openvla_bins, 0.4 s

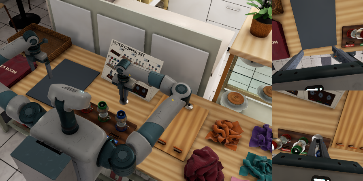R -75 51 1592, -3 68 73, 89 35 -29, 15. L -590 -113 1641, -3 68 73, 89 36 -29, 128. Base. Camera 1381, 3 -68 -73

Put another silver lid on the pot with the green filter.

59 126 105 128 128 128 21 128 128 128 128 128 128 255 128 128 128
